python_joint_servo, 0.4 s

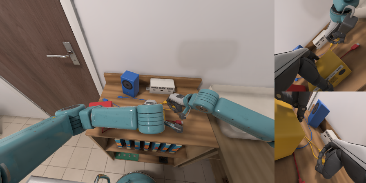R joints 54 47 -66 113 39 -61 37, 486 -152 38, 0 0 -100, 88 47 0, 0, tips 17 39 106, 20 52 109, 7 45 62. L joints 57 7 -76 118 15 -115 82, 390 -28 99, 0 0 -100, -100 -1 0, 61, tips 15 5 125, 16 -99 126, 6 -44 73. Torso joints 291. Base. Head 6 49. Camera 152 8 543, 66 7 -75, 10 -100 0
right.servo_j([0.940, 0.818, -1.155, 1.978, 0.673, -1.060, 0.643])
right.gripper.move(0.000)
right.move_thumb(0.017, 0.039, 0.106)
right.move_index(0.020, 0.052, 0.109)
right.move_middle(0.007, 0.045, 0.062)
left.servo_j([0.996, 0.117, -1.328, 2.067, 0.256, -2.000, 1.438])
left.gripper.move(0.061)
left.move_thumb(0.015, 0.005, 0.125)
left.move_index(0.016, -0.099, 0.126)
left.move_middle(0.006, -0.044, 0.073)
torso.move(0.291)
base.move(0.000, 0.000, 0.000)
head.move(0.099, 0.851)

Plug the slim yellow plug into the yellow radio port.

right.servo_j([0.941, 0.818, -1.154, 1.981, 0.674, -1.063, 0.644])
right.move_thumb(0.019, 0.049, 0.100)
right.move_index(0.021, 0.040, 0.101)
left.servo_j([1.219, 0.123, -1.403, 2.098, 0.498, -2.009, 1.618])
left.move_thumb(0.016, 0.005, 0.124)
left.move_middle(0.006, -0.044, 0.074)
torso.move(0.290)
head.move(0.097, 0.850)
